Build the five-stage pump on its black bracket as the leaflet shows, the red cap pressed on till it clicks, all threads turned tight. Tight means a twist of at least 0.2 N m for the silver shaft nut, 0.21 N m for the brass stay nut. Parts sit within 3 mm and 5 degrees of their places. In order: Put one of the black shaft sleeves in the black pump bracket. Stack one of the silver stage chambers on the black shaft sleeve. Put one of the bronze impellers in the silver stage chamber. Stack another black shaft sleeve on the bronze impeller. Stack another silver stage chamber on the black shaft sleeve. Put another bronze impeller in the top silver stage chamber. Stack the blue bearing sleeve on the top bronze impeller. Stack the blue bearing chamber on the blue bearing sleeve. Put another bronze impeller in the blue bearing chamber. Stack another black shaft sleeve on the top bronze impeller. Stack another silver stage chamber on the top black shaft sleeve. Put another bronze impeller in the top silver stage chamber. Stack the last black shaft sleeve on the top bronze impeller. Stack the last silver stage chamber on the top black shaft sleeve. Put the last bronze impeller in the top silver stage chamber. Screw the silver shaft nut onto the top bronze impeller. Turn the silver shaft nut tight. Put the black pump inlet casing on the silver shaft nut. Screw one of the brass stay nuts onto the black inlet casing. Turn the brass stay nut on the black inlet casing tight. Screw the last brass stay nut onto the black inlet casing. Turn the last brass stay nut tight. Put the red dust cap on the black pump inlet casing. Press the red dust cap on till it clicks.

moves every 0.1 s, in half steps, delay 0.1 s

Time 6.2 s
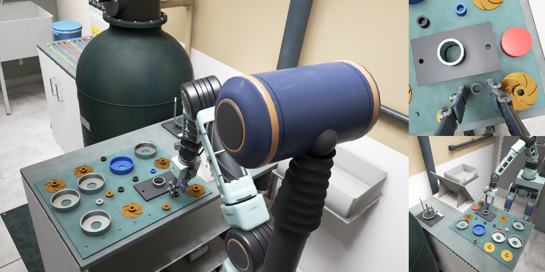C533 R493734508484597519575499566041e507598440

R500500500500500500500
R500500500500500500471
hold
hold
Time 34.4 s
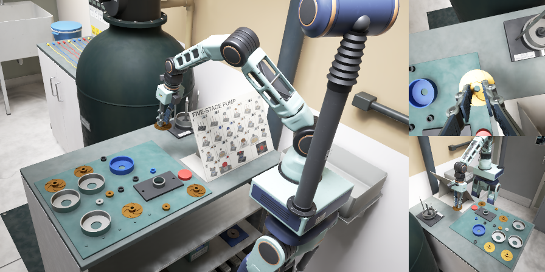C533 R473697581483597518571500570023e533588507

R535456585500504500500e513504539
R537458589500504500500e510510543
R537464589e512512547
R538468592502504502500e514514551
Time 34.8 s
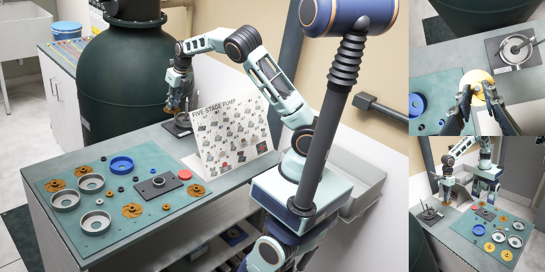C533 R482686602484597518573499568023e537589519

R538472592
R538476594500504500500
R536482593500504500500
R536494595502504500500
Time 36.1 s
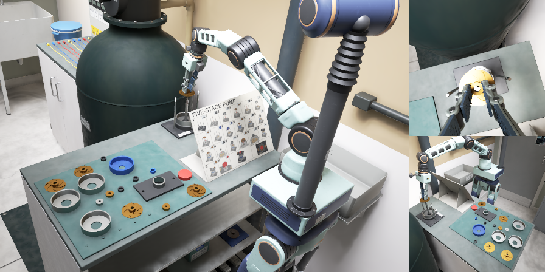C533 R495686637485597519576499565023e542605544

R504540502498504500500
R502544502
R500534500
R500522498
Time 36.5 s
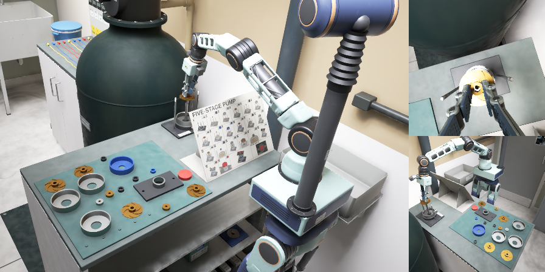C533 R495694638485597519577500563023e541608546

R500518498
R500516500
R500520500
R500534500
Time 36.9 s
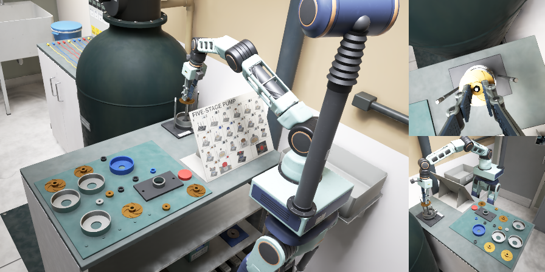C533 R495698638485597519577500564023e540610546

R500550500e490520501
R500572500e486532505
R500588500
R500580500
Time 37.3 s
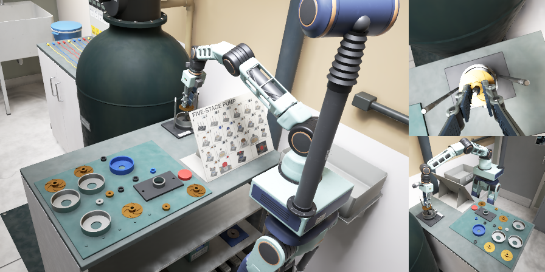C533 R495711637485597519577500564023e538617548

R500558500
R500534500
R500520500
R500508500
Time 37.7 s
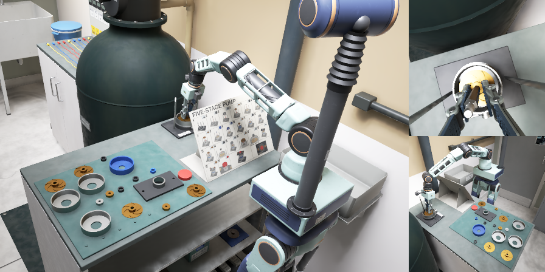C533 R495723638485597519577500563023e537621550

hold
hold
R500500500500500500515
hold
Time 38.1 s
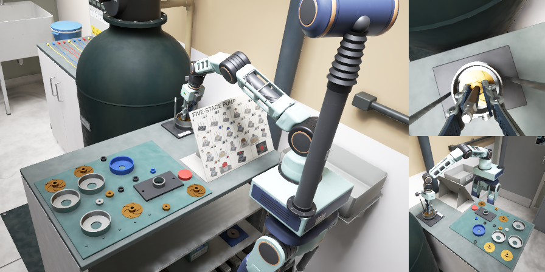C533 R495724638485597519577500563023e537622550

hold
hold
hold
hold
R500476500
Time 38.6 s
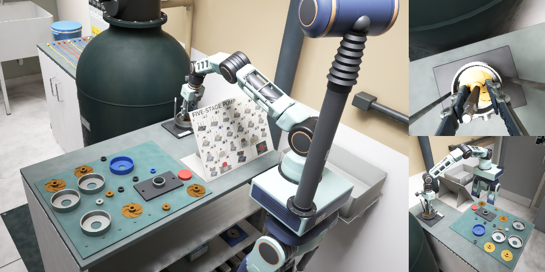C533 R495724638485597519577500563038e537621550

R500448500
R500420500
R500402500
R500394500
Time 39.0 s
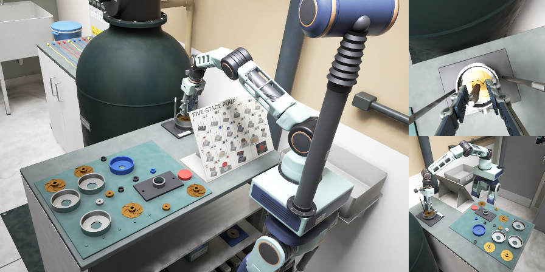C533 R495711638485597519577500563038e539613547

R500394496500500500500
R492408477500498500500
R482422456500496500500e496450455
R472456427500492500500
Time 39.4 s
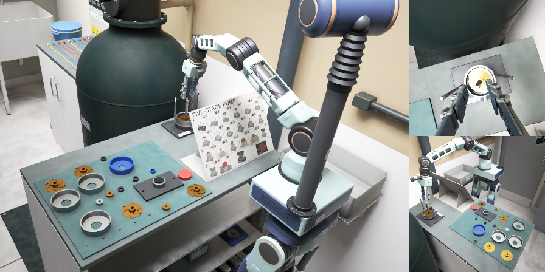C533 R494689634484597519577500564038e540602540

R466490409500490500500
R460508402500490498500
R456516402498488498500
R456520402498488500500
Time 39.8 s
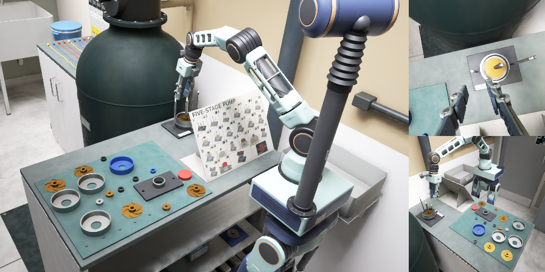C533 R486686614483597518572499570038e538592526

R456522404498488500504
R456524404500488500500e484484446
R456528404500488500500
R458528406500488500500
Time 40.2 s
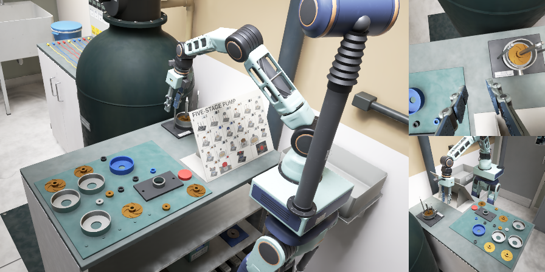C533 R477692593481597517565500576042e536588514

R460528408498488500500
R460532406498488500500
R460534408500488500500
R462536408500488500500
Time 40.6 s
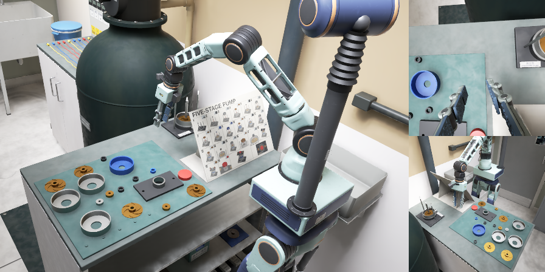C533 R468699572480597515558500582042e534587505

R462538406500488500500
R462540406500488500500e480514456
R464540409498490500500
R462540408498490500500
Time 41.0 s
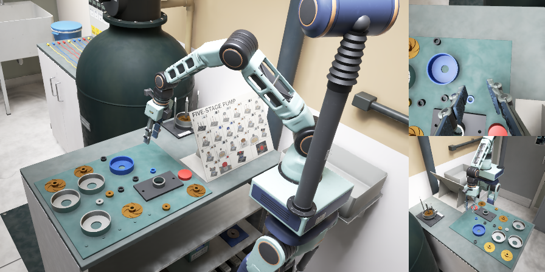C533 R459707552479597513550499587042e530589496

R462540408500490500500
R465546413500490500500
R469554421500492500500
R478554450
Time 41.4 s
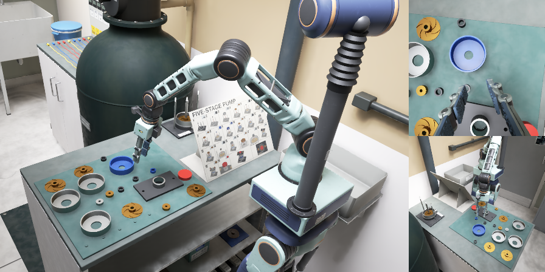C533 R451717532478597511544499590042e524595488

R490546479
R498526496
R502508500
hold
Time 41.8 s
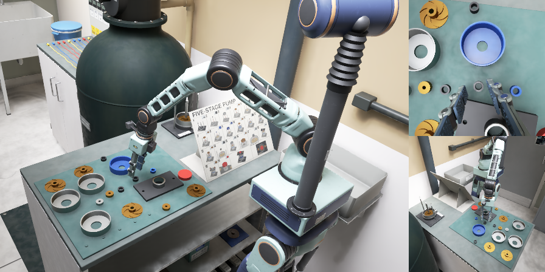C533 R449725527478597511543499590042e522598487

hold
R500524502
R500546502
R500544502
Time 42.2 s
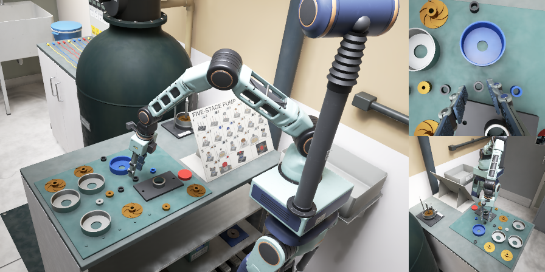C533 R449729527478597511543500590042e520601488

R500528500
R502514498
R500504500
hold
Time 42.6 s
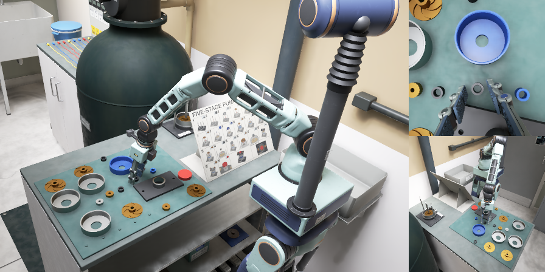C533 R449734527478597511543500590042e519603489

R500500502500500500470
R500500500
hold
hold
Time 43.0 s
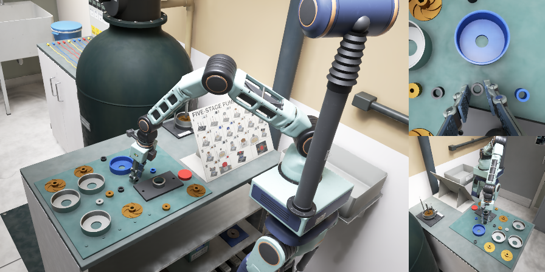C533 R449734527478597511543500590023e519603489

hold
hold
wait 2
R500476500
R502450504
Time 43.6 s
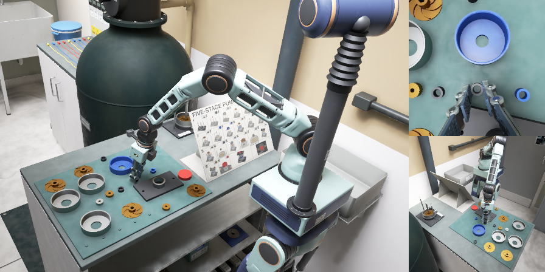C533 R449732527478597511543500590023e519602489

R510432523500502500500e524462496
R518426544500506500500e528460504
R524432566498508500500e528464520
R533446583500512498500e521474532
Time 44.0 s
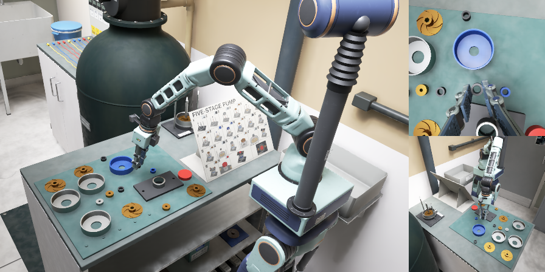C533 R453717536478597512546500589023e525593490

R535456589500512498500e519478538
R535458589500512500500e519484536
R535458589500514500500
R534456591500514500500
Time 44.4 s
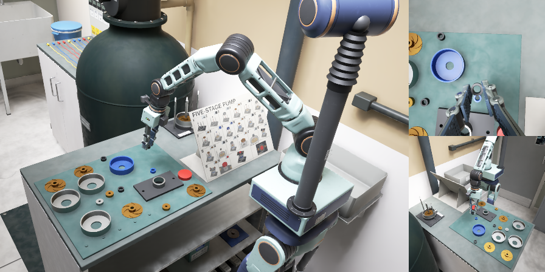C533 R461707556479597514555500584023e530589499

R535458589500512500500
R536460591502514500500
R538464592502514500500
R539466590500514500500
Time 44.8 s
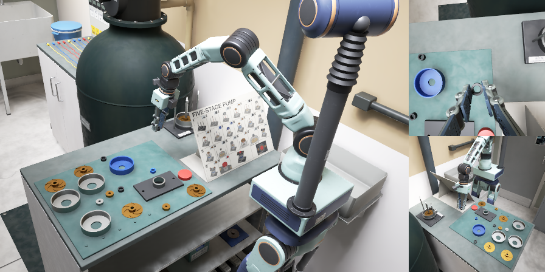C533 R469698576481597516563500577023e533588507

R539470590500514500500
R540470594500516500500
R540472592500514500500
R542472594502514500500e502516542
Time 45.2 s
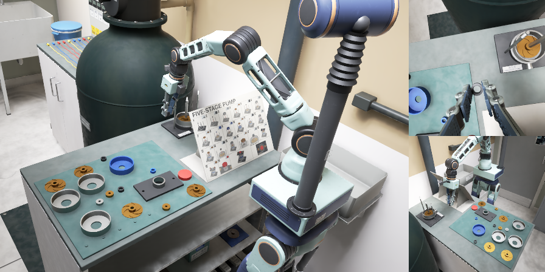C533 R478691597483597517571500570023e535590517

R542474594502514500500
R542476594500514500500
R542478594500512500500
R540478596502512500500
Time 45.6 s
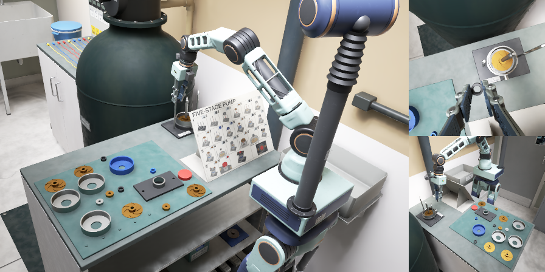C533 R487686618485597519578500562023e537595529

R538484594502512500500
R537492589502512500500
R527512564
R513526535
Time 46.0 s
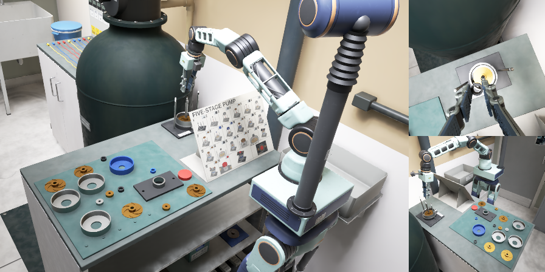C533 R495685636487597520583500556023e540604542

R503520514502502500500
hold
R500500498500500500500
hold
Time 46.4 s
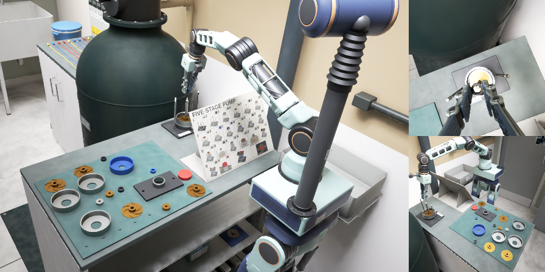C533 R495687638487597521583499556023e540606544

R500504500
R500520502
R500538502
R500544500
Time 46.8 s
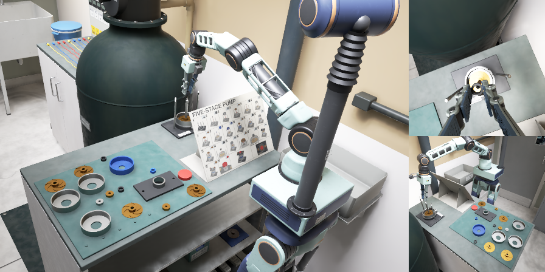C533 R495691638487597520583500556023e540608544

R500538500
R500530500
R500526500
R500530500
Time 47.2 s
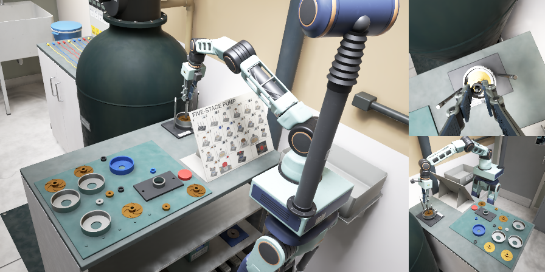C533 R495699638487597521583500556023e539610545

R500542500e490518501
R500566500e486530505
R498582500
R500574500
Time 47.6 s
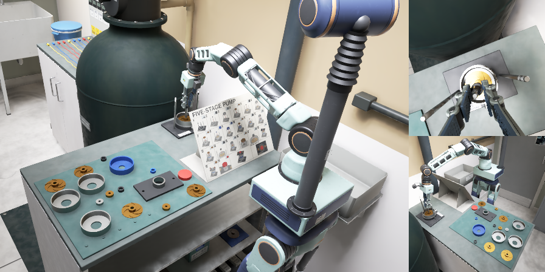C533 R495712638487597520583499556023e536616546

R500556500
R500534500
R500522500
hold
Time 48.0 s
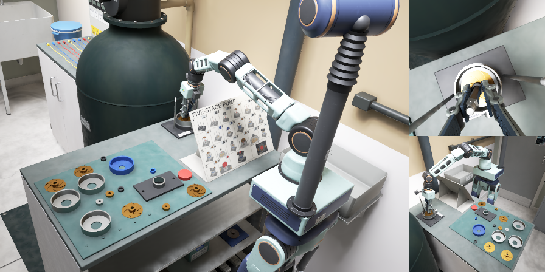C533 R495721638487597521583499556023e536620548

hold
hold
R500500500500500500513
hold
hold
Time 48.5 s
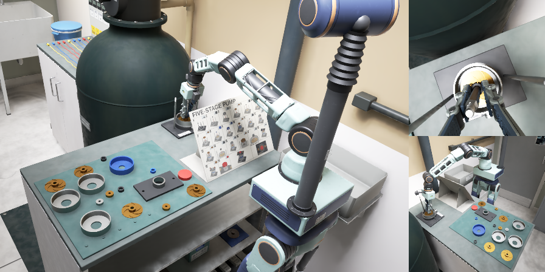C533 R495722638487597521583500556028e536620548

hold
hold
hold
R500476500
R500446500
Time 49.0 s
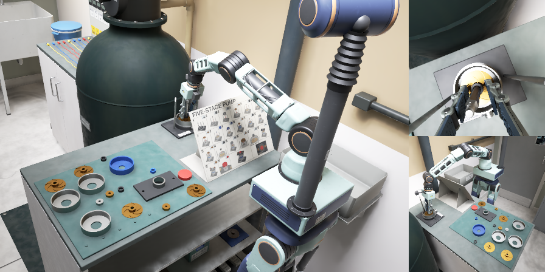C533 R495721638487597521583500556036e536619548

R500416500
R500402500
R500392500
R499394494
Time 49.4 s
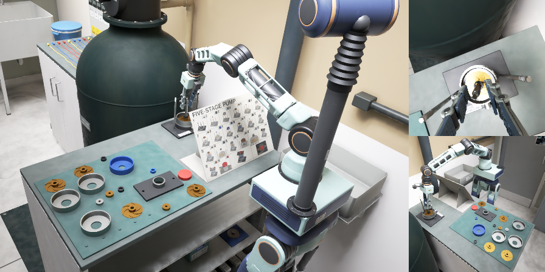C533 R495702638486597521583500556036e538610545

R489414465498494500500e501454466
R478442434498490500500
R469470413498488498500
R464492403498486498500
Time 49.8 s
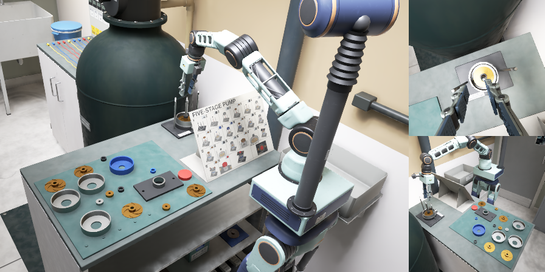C533 R492685628485597520580500560036e538598534

R462508398498484498500
R461512396498484498500
R462514400498486498500
R460516402498486498500
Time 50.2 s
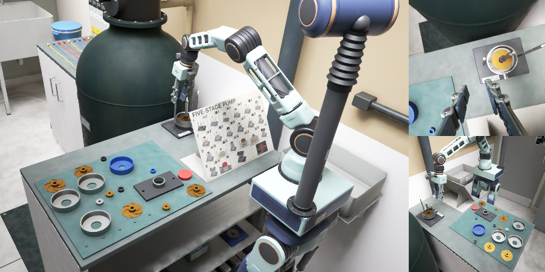C533 R484687605484597517572499569036e537589520

R458516400498484498500
R458516400498482500540e492484449
R458518400498482500540
R460518404498484498540
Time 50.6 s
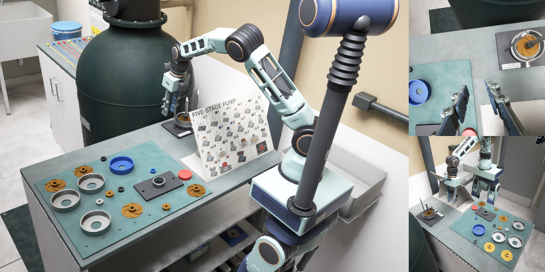C533 R475690583483597515563500578043e536585508

R460520404498484498540
R458520400498484498540
R460518402498484498538
R458518402498484500500
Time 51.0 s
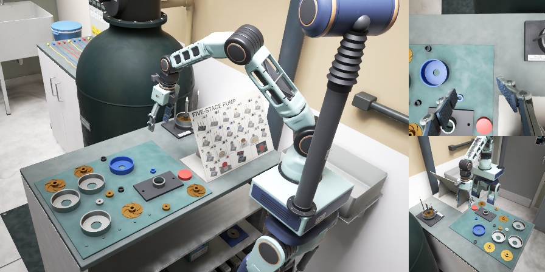C533 R466695561483598512553499585097e534584500

R458522400498482500500
R460520404498482498500e485510459
R460520404498484498500
R458522402498484498500
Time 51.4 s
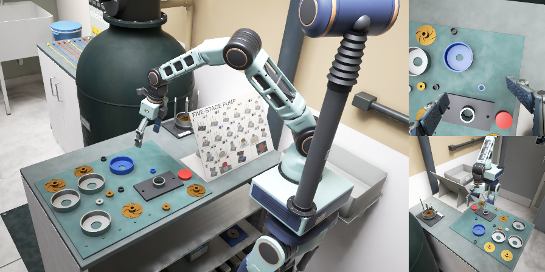C533 R457699539483598509541499591114e532586490

R460522404500484500500
R460522402500484500500
R460522400498484498500
R458522402498484498500
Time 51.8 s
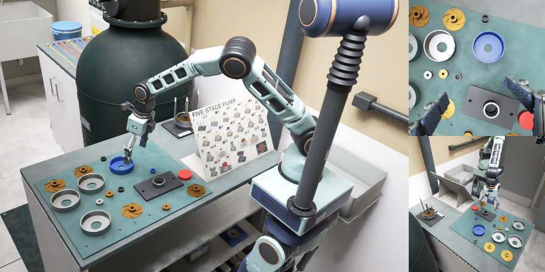C533 R448704517483598506530499595113e528590482

R458522404498484500500
R460522404498484500500
R460522402500484500500e480536456
R458522402500486500500
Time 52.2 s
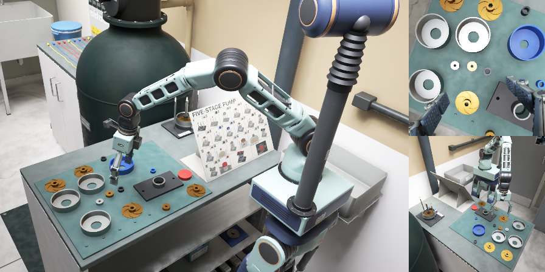C533 R439709496484599503518500598114e524597474

R458522402500486500500
R460524406498486500500
R462532406498488500500
R465538417500490500500
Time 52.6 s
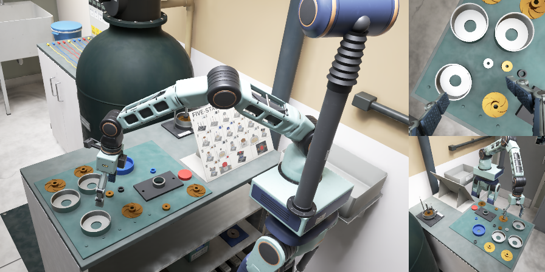C533 R430714474484599501507500600114e519608466

R477544444
R488542475
R497526494498498502500
hold
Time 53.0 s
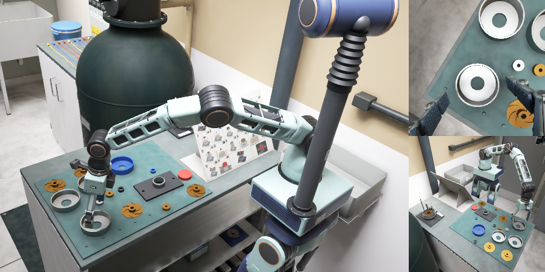C533 R425724463485599501504499600113e516617463

hold
hold
R500500502
hold
R500500502
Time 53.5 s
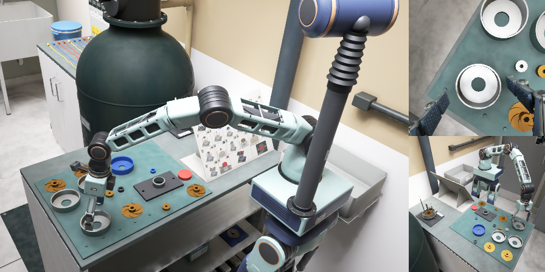C533 R425724463484599500503500600114e516616463

hold
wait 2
R500526500
R500550502
R500550502
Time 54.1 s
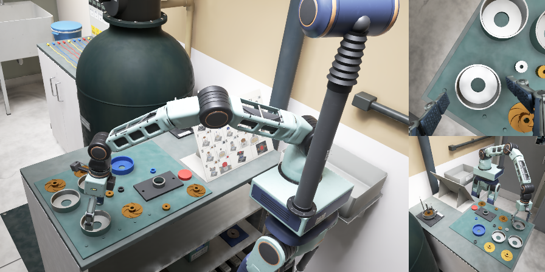C533 R426728464484599501503500600113e514619463

R498532500
R500516498
hold
hold
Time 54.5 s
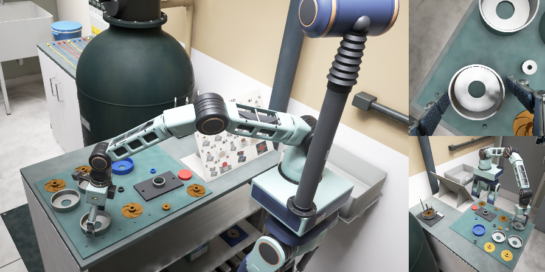C533 R425734464484599501503500600114e513622463

R500500500500500500475
hold
hold
hold
